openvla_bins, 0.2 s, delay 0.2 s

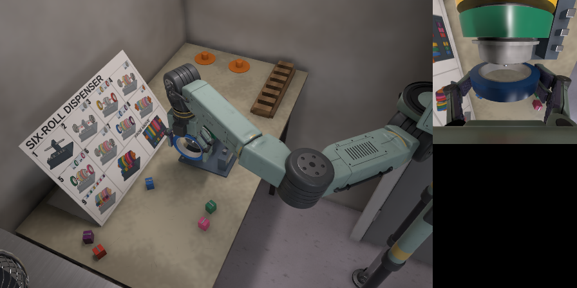R -79 15 1026, 1 67 75, 91 30 -27, 103. Base. Camera 864, -1 -67 -74

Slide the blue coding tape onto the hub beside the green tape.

128 128 128 128 128 128 200 128 128 128
